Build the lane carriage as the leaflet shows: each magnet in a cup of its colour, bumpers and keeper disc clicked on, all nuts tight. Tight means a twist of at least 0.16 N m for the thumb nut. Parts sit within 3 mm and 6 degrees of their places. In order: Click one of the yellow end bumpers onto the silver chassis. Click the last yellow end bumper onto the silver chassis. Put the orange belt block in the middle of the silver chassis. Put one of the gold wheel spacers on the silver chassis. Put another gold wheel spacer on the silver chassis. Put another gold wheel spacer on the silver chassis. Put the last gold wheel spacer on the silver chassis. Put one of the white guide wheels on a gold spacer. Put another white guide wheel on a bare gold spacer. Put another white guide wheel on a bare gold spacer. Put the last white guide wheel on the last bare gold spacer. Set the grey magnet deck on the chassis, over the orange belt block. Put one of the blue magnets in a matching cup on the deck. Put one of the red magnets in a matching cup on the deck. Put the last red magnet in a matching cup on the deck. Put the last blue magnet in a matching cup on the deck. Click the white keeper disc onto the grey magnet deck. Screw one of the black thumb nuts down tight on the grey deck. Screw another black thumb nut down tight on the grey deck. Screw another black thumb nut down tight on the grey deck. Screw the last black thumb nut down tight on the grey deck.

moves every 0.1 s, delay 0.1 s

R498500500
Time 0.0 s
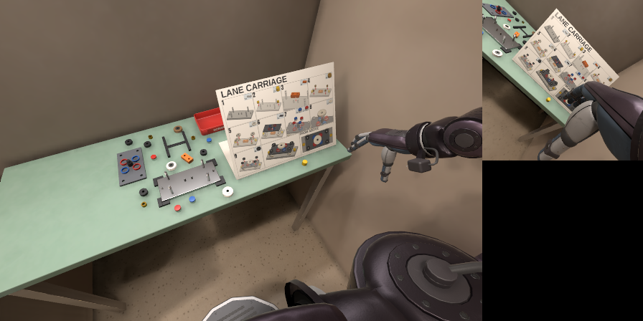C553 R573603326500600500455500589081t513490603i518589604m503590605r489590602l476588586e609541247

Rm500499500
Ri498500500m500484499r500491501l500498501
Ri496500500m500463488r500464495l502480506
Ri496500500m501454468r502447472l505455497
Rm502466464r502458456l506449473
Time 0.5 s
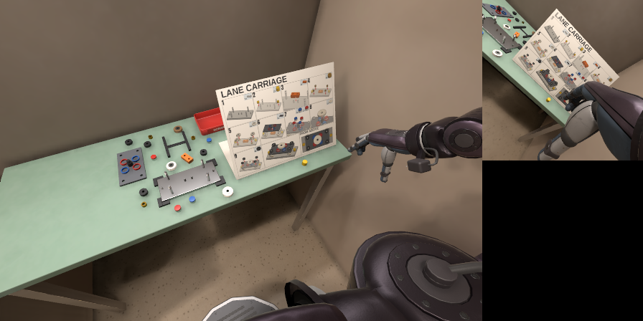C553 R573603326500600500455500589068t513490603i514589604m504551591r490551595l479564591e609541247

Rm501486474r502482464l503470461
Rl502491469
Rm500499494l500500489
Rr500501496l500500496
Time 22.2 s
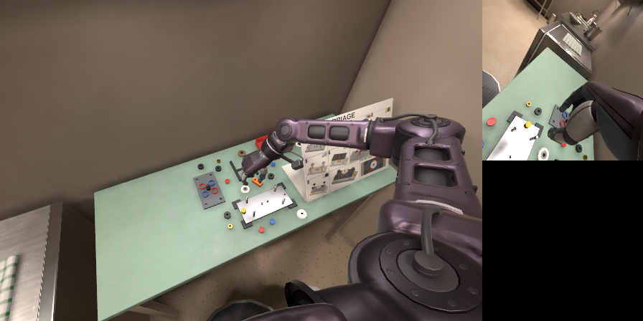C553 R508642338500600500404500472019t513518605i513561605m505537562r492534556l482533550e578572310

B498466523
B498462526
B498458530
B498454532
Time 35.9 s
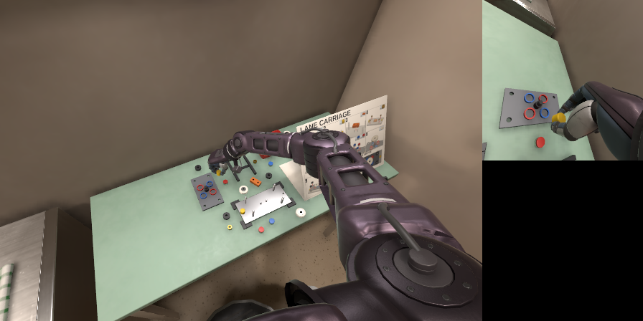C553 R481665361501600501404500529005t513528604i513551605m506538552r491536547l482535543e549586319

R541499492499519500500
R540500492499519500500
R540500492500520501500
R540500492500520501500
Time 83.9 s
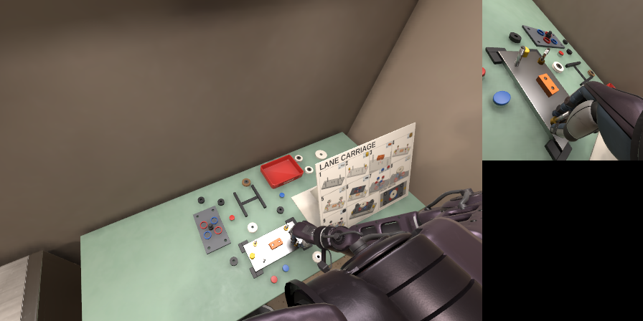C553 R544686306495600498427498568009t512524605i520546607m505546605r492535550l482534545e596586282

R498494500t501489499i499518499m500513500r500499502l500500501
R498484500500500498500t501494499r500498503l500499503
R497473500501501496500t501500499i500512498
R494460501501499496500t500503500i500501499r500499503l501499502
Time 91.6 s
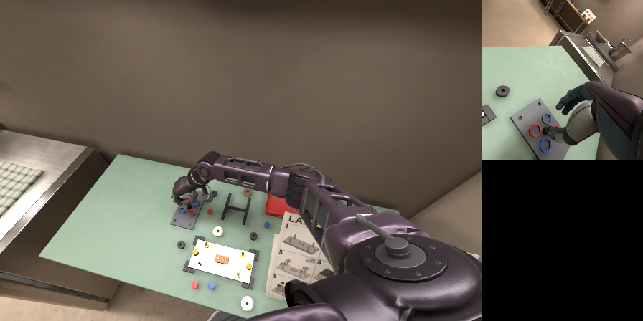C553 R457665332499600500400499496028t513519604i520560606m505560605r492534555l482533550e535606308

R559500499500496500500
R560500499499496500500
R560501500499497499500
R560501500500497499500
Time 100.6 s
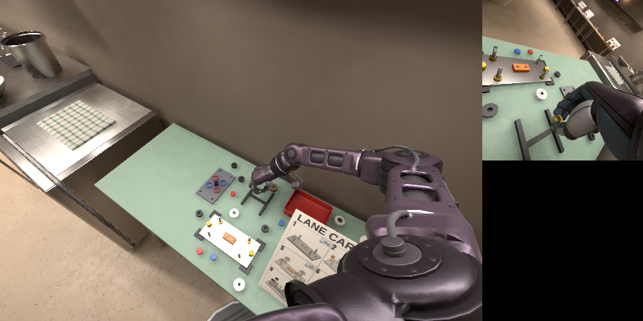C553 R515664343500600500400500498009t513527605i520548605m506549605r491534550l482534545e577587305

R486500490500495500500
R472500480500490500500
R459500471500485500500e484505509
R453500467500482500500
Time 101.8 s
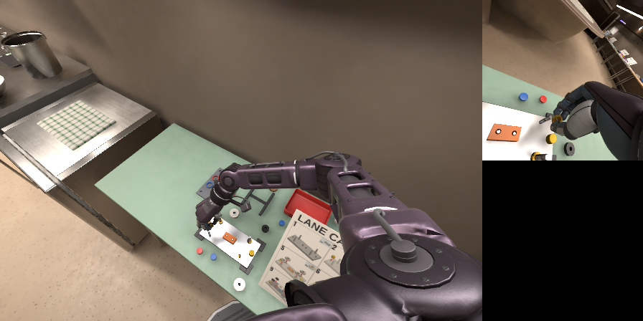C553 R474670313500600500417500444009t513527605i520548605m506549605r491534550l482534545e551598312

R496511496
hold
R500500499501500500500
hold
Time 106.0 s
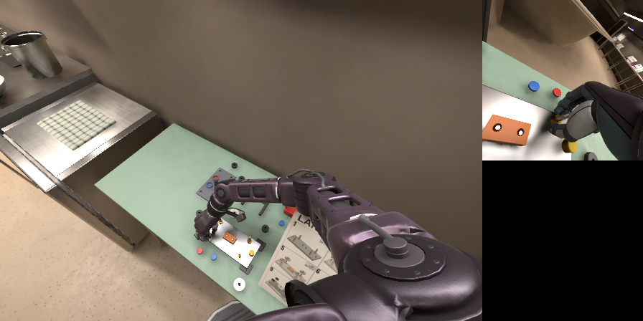C553 R471685312500600500421500439021t513521605i520554605m506555605r491534550l482534545e540607307

R500480499l501499503
R500473499r500499503
R500471499m499500500r500500502
R500481499r500500502l500500502
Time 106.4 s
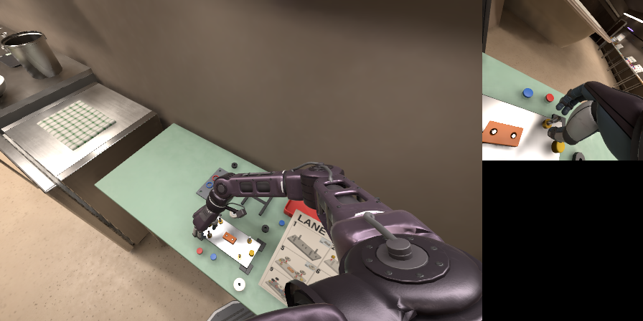C553 R472676312500600500421500439028t513519605i520559605m506560605r491533554l482533548e544603310

R499492499
hold
R499500499
hold
Rt499500500i499502501
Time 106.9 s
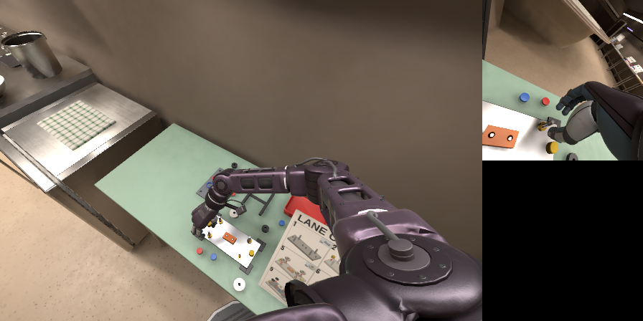C553 R472674312500600500421500439028t513518605i520560605m505560605r491533555l482533550e545602310

Rt499494501i498509502m500492495
Rt499483501i496519501m499483482
Rt500476499i496524498m500479467
Rt501478497i495519496m501486468
hold
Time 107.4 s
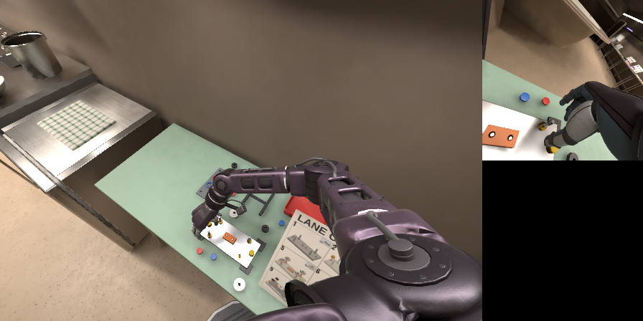C553 R472674312500600500421500439044t512503606i517579607m504541586r491533555l482533550e545602310

Ri498504499m500499492
Rm500500495
Rt500499500
hold
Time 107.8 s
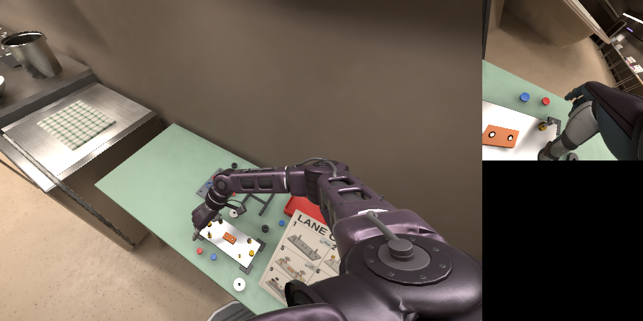C553 R472674312500600500421500439060t513490603i513590604m505536565r491533555l482533550e545602310

R504499504500504500500t499517501i499488501
R513497514500511500500t500514501
R521496521500517500500t500513500i500486500
R525495524500520500500t500499500i500498500
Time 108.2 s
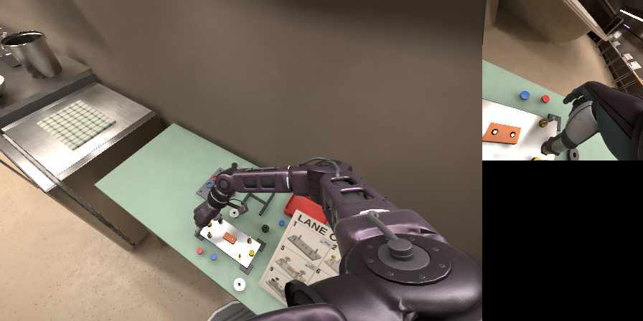C553 R474673314500600500417500444043t513502605i512579605m505536563r491533555l482533550e548601310

R525496525500521500500t500507500i500491500m500500498r500501499l500500499
R524496525500521500500t500505500i500495500m500500499r500500501l501500500e524489498
R523496525500520500500t500506500r500501500
R524495525501520500500t500501500m500500501r500500501l500500501
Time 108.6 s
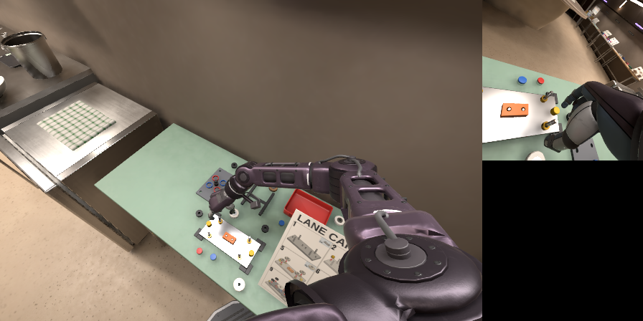C553 R483672325500600499405500470032t513508605i512570605m505536562r491534555l482533550e558598309

R524496525501520500500
R525496525500521500500
R524496525500521500500
R524496525500521500500
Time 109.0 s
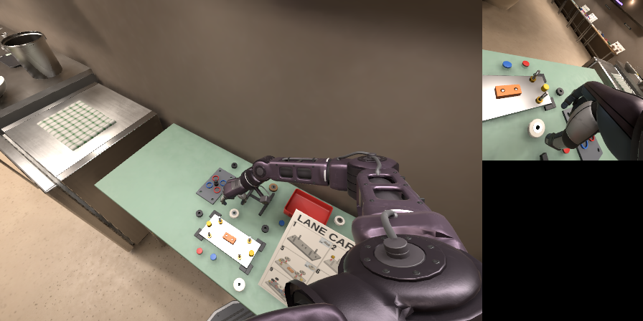C553 R495670337500600500400500502031t513509605i513569605m505536562r492534556l482533550e567594308

R524495525500520500500
R524495525501520499500
R524496524501520499500
R525496524500521500500
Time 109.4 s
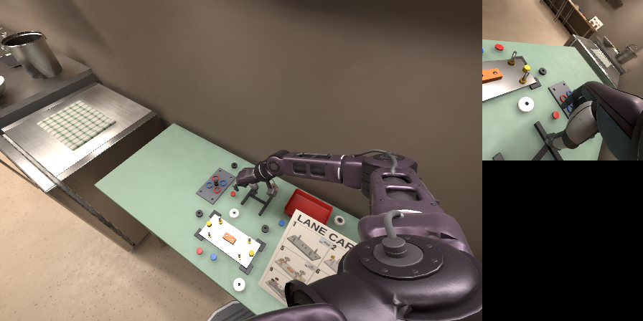C553 R504668347500600500405500530031t513509605i513569605m505536562r492534556l482533550e572591306

R526496522500520500500
R528496520500520500500
R530496516501520500500
R533496511501521500500
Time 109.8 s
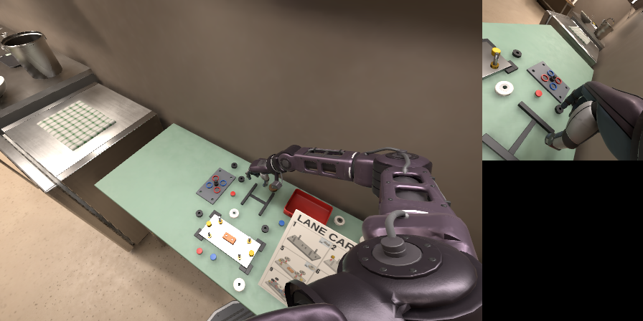C553 R515667356500600499417500556031t513509605i513569605m505536562r492534556l482533550e577588305

R534497504500521499500
R534498497500521499500
R533498491500520500500
R532499487500520500500
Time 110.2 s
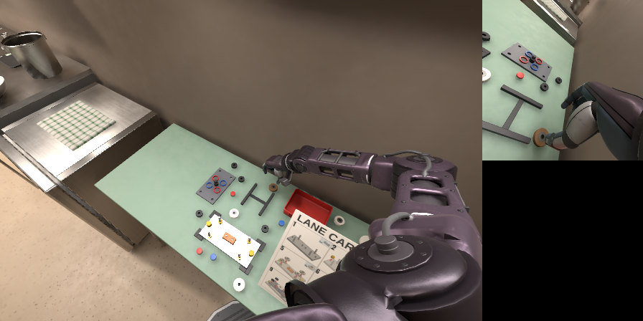C553 R529666358500600500436500577031t513509605i513569605m505536562r492534556l482533550e585586299

R531499484500521500500
R531500483500521500500
R531499482500521500500
R531499482500521500500
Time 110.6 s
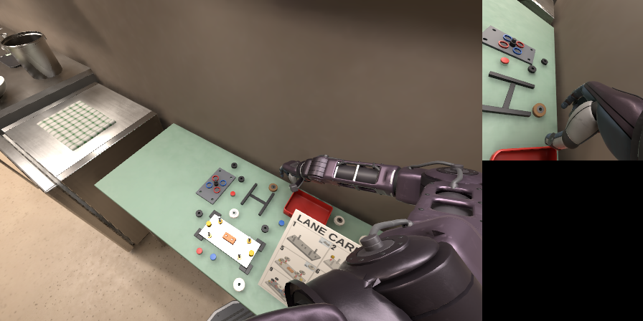C553 R542666352500600500461500592031t513509605i513569605m505536562r492534556l482533550e592584291

R530500482501521500500e514486488
R530500482501520500500e512486490
R530500483500520500500
R530500482499521500500
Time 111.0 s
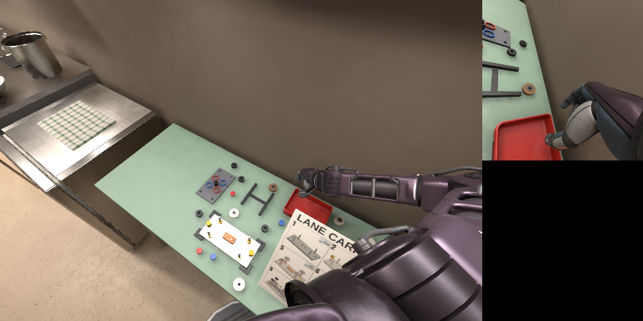C553 R555666345500600501488499599031t513509605i513569605m505536562r492534556l482533550e597578286

R530500482500521500500
R530499482500520499500
R530500483500520499500
R530501483500520500500
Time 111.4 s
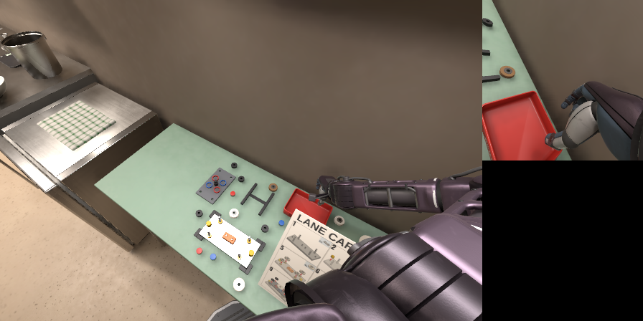C553 R568666338500600500517500599031t513509605i513569605m505536562r492534556l482533550e600572285

R531503483500521500500
R530505483499521500500
R528511483499521500500
R525518485500521499500
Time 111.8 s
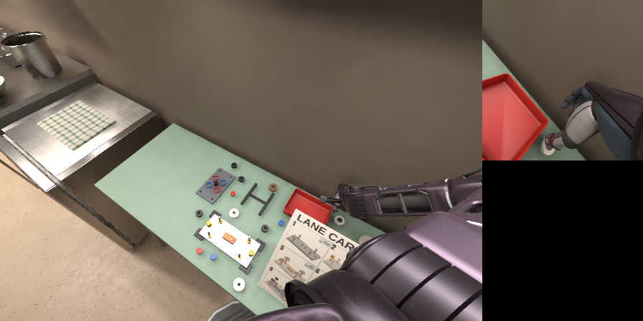C553 R581667332499600500545500589031t513509605i513569605m505536562r492534556l482533550e601569284

R518526489500519499500
R511532493500517499500
R504533497500513500500
R500532499
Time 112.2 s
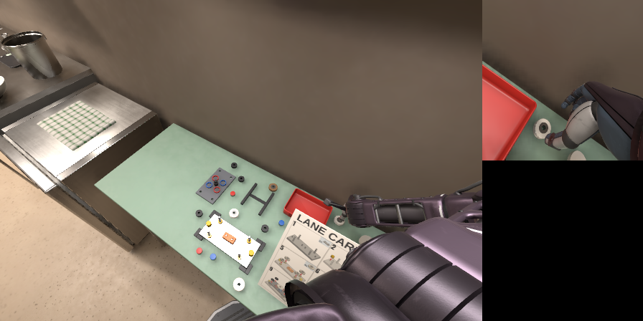C553 R587677328500600500564500577031t513509605i513569605m505536562r492534556l482533550e600579280

R499526499
R499520499
R499512500
hold
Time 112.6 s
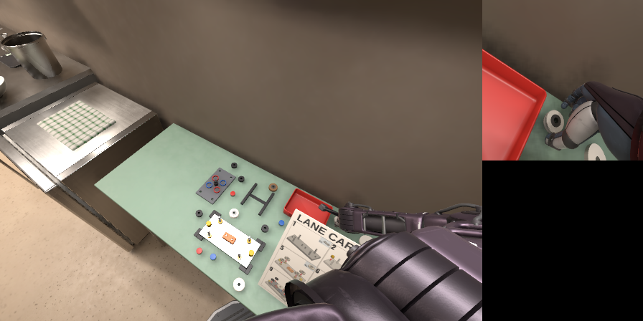C553 R588689328500600500569500573031t513509605i513569605m505536562r492534556l482533550e596592276

R499501500
hold
hold
Rt500504500i500495500
R499499500500499500500
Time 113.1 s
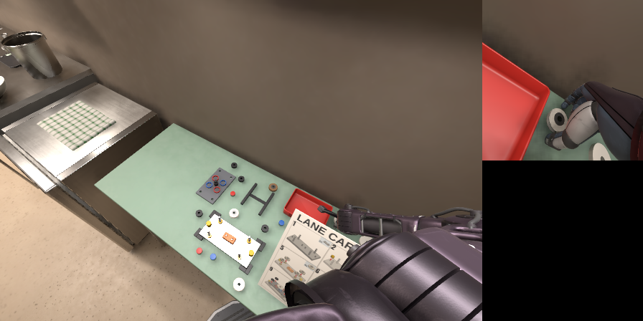C553 R588689328500600500568500573031t513509605i513569605m505536562r492534556l482533550e596592275

Rt500504500i500495500
Rt500504500i500495500
Rt500504500
Rt500504500i500496500
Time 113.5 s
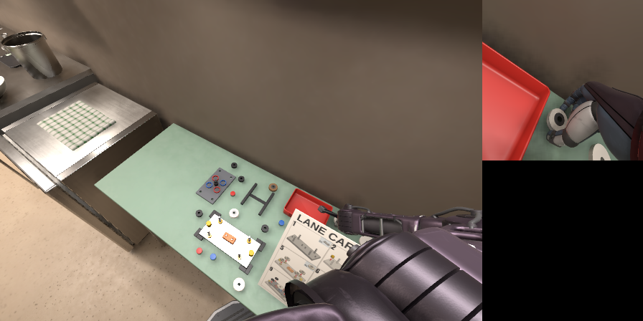C553 R588689328499600500568500574021t513515605i513562605m505536562r492534556l482533550e596592276

Rt500504500i500496500
Rt500501500i500500501
Rt500505499i501495499m500500499r500500499l501500499
R499497500t500510498i501490498m500500498r500500497l501500498
R499484500t501514497i502486496m500500497
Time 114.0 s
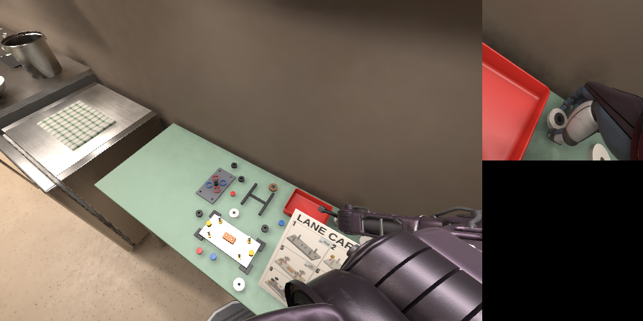C553 R588689328499600500568500574019t513517605i513560605m505536562r492534555l482533550e596592276

R499469500500499499500m500500497l501500498e512468511
R499459499500493499500t501514497i501486497m500500497r500500498l501500498
R498457498500487500500m500500497r500500498
R494460494500482500500r500500498l500500498
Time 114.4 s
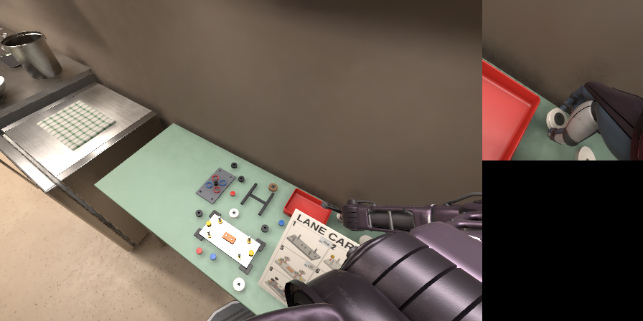C553 R588679328500600501565499576018t513517604i513559605m505536558r492534553l483533548e600581279

R489467490499480500500m500500497r500500498l500500498
R478480493499480500500
R469492501499480501500m500500498r500500498l500500498
R465499510500480501500
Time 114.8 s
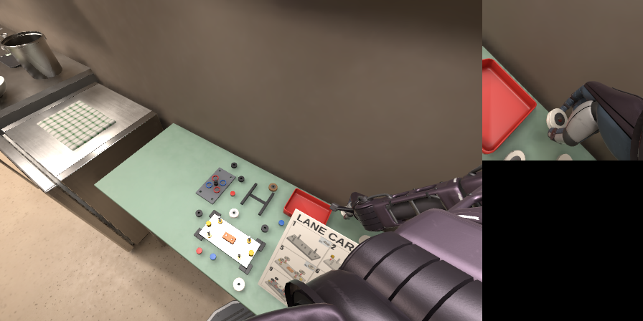C553 R582666325500600500540500592018t513518604i512559605m505536555r492533550l482533545e601564286

R465500516500479500500m500501498r500501498l500501499
R466500520500479500500
R467500521500479500500
R466499522500479500500
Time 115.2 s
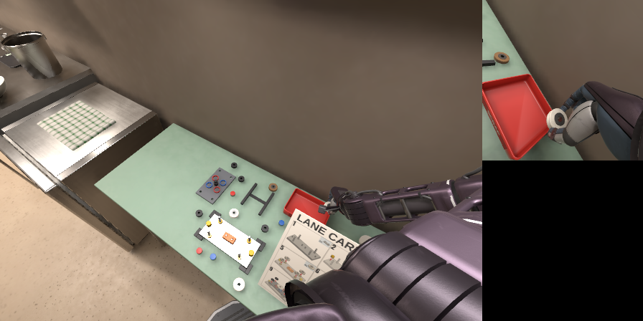C553 R570666330500600500516500599018t513518604i512559605m505537553r492534548l482534544e601568285

R467499522500480500500
R467500522500480500500r500501499l500501499
R467500522500479500500
R467500522500479500500
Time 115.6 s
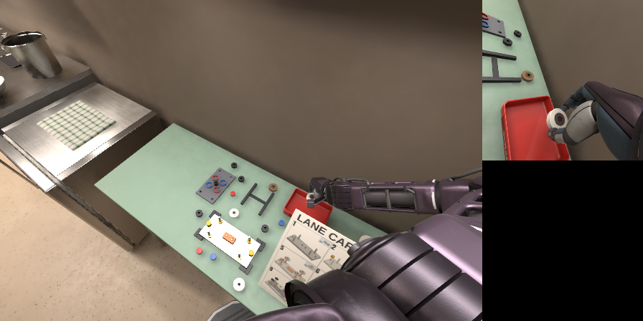C553 R555666340500600500484500599018t513518604i512559605m505537553r492535548l482534543e598578286

R467499521500479501500
R465499519500479501500
R464499516501480500500
R463499511501480500500
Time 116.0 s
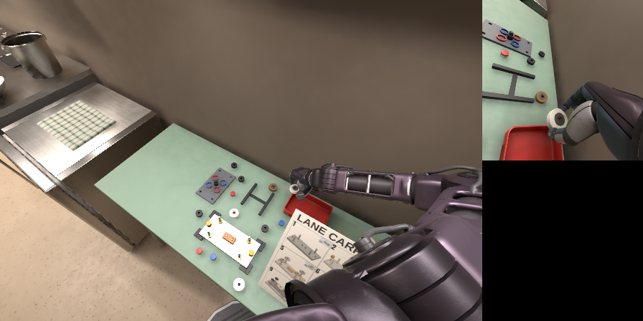C553 R544666347500600499459501591018t513518604i512559605m505537553r492535547l482535543e593582290

R462499505500479500500
R462499497500479500500
R462499491500479500500
R464500484500479500500
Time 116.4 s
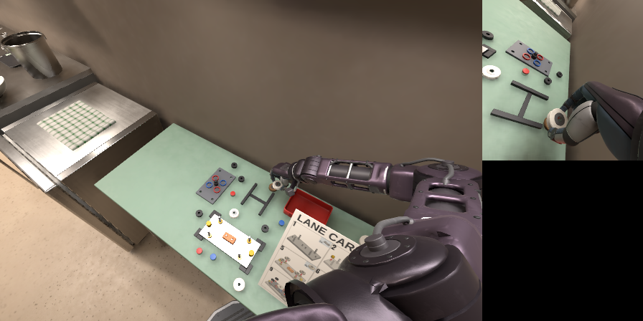C553 R529666350500600500435500576018t513518604i512559605m505537553r492535547l482535543e587585296

R466499481500480500500
R466499478500480500500e489500511
R467499477500480500500
R467500477500479500500
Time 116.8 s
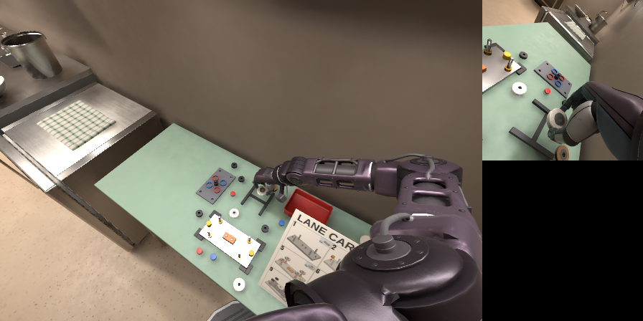C553 R515666343500600500416500555018t513518604i512559605m505537553r492535547l482535543e582587301

R468500476500479500500
R467499476500480500500
R467499476500480500500
R467500477500480500500
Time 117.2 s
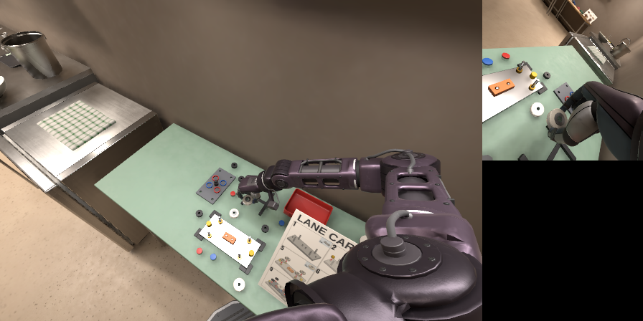C553 R500666333500600501403500525018t513518604i512559605m505537553r492535547l482535543e575589306

R468500477499479500500
R468500477499479500500
R467500477500479500500t500514497i503486496r499501500
R467501477500480500500
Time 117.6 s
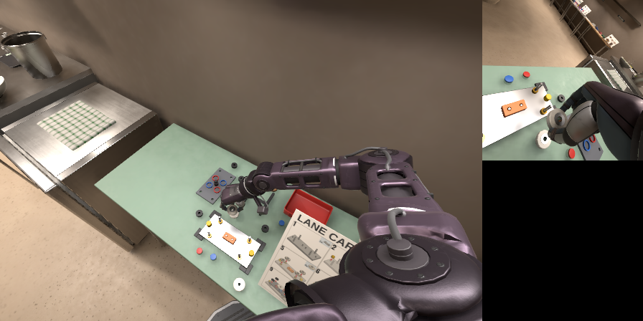C553 R488666323500600500400500496018t513518604i512559605m505537553r492535547l482535543e566592310

R467503477500480500500
R470508478500480500500
R473513480500481500500
R481517486500484500500
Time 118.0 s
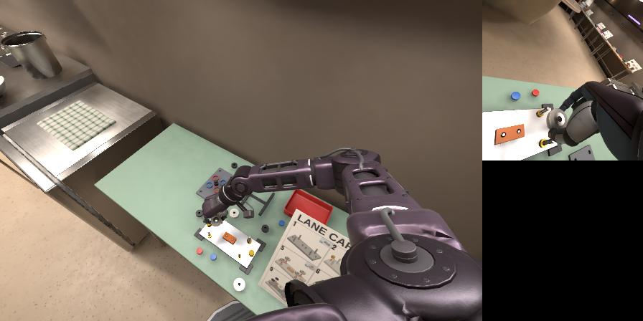C553 R477668316500600500404500472018t512518604i514559605m505537553r491536547l482535543e557595312

R490518492500488500500
R496512496500493500500e489504500
hold
hold
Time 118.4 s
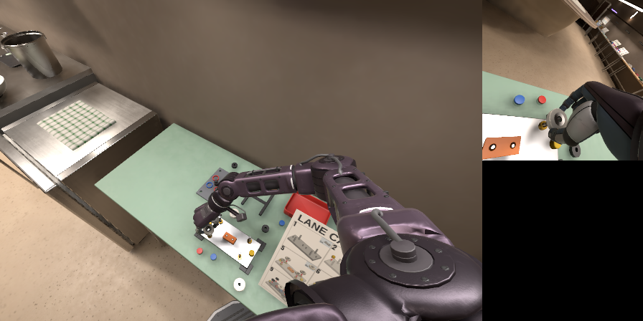C553 R472674312500600500411500455018t512518604i514559605m505537553r491536547l482535543e548599312

hold
R499500499
R498501499t502514497
R498503499
R499504499
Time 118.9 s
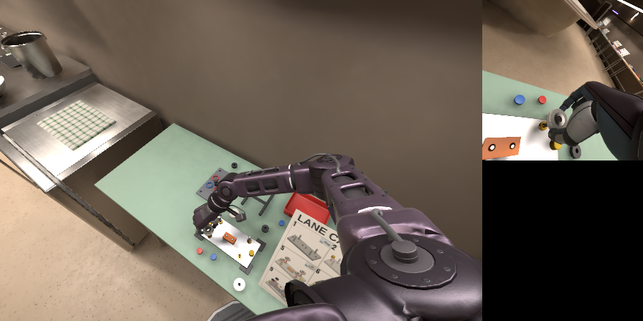C553 R471674312500600500411500455018t512518604i514559605m505537553r491536547l482535543e548599312

R500505499
R500505499
R499506499
R499506499
